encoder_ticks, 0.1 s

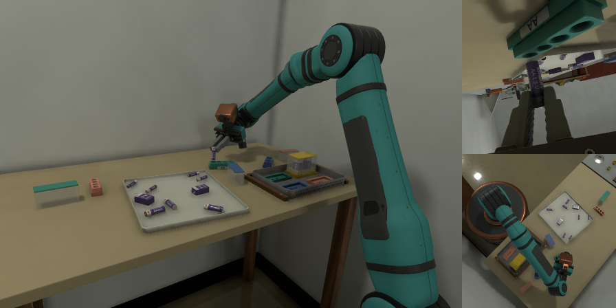R joints -2 23 97 52 101 -131, 722 197 74, -50 75 -43, -83 -55 0, 13. Camera -243 541 367, 88 -37 -29, -37 -93 6
2023,2309,3153,2638,3198,553,13

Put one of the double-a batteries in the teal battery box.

2023,2311,3157,2637,3195,549,6
